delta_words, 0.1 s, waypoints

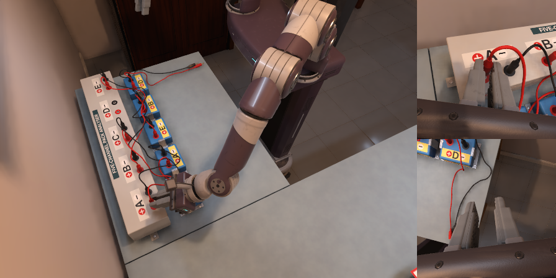R -250 610 979, -22 94 -26, -76 0 65, 25. L -143 740 271, -81 58 -2, -3 0 100, 11. Base. Camera 870, 0 84 54, 100 0 0

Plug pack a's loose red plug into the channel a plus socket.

R right 0 L left 1 down 10 away 1 tipaway 0 close 11 B500500500
